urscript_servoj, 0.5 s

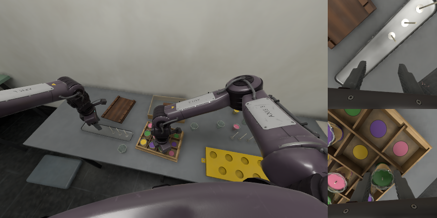R joints 80 18 -113 101 -65 -14 63, 371 -39 904, 0 0 -100, -95 -32 0, 40. L joints 98 42 -126 78 -61 12 -124, 545 312 969, 0 0 -100, -95 -31 0, 58. Torso joints 862. Base. Head -9 52. Camera 131 -10 1566, 61 -10 -79, -15 -99 0
servoj([1.4034, 0.3172, -1.9784, 1.7623, -1.1427, -0.2454, 1.1043]) # right
rq_move(163) # right
servoj([1.7155, 0.7326, -2.2012, 1.3683, -1.0613, 0.2098, -2.1677]) # left
rq_move(121) # left
set_torso([0.862])
set_base([0.000, 0.000, 0.0000])
set_head([-0.1527, 0.9005])

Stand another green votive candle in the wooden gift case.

servoj([1.4025, 0.3161, -1.9789, 1.7616, -1.1431, -0.2460, 1.1049]) # right
rq_move(121) # right
servoj([1.7161, 0.7329, -2.2011, 1.3694, -1.0618, 0.2096, -2.1674]) # left
set_head([-0.1512, 0.9001])
